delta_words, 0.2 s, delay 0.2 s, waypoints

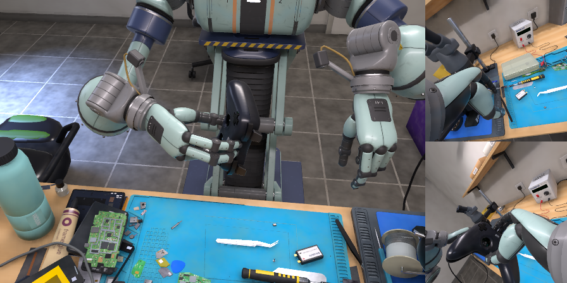R 20 416 496, 94 28 18, 19 0 -98, 57, tips 15 9 125, 24 81 125, 7 81 125, -10 43 56. L 233 476 469, -12 99 -3, -12 2 99, 25, tips 15 -19 124, 15 -75 125, 6 -43 75, -10 -40 66. Camera 1388, -1 65 76, 100 1 0

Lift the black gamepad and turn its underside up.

R left 11 up 34 near 3 tipaway 13 ccw 10 tipright 19 close 15t506542490i497479496m499478494r500499500 L left 17 down 26 near 23 ccw 2 tipleft 1 close 1t501501500i499500500m500500500r500500500
